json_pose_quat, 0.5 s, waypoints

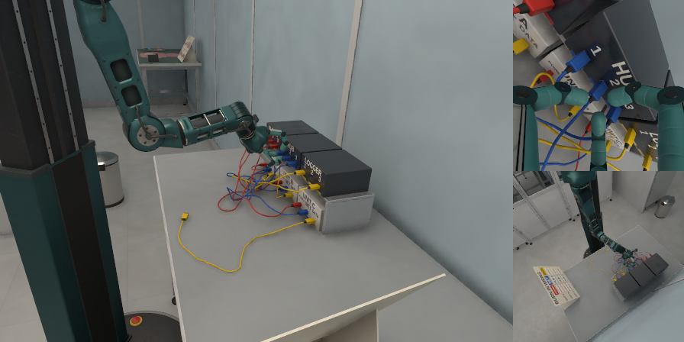R 437 371 152, 69 44 -58, 71 -59 39, 26, tips 0 -22 136, 18 10 136, -18 10 136. Base. Camera 590 -700 596, -19 88 -42, 97 23 3
{"arm": {"position": [0.437, 0.371, 0.152], "rotation": [0.015, -0.765, -0.453, -0.457], "gripper": 0.026, "thumb": [0.000, -0.022, 0.136], "index": [0.018, 0.010, 0.136], "middle": [-0.018, 0.010, 0.136]}, "base": [0.000, 0.000, 0.000]}

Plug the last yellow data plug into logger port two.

{"arm": {"position": [0.435, 0.369, 0.153], "gripper": 0.027, "index": [0.018, 0.011, 0.137], "middle": [-0.019, 0.011, 0.136]}}
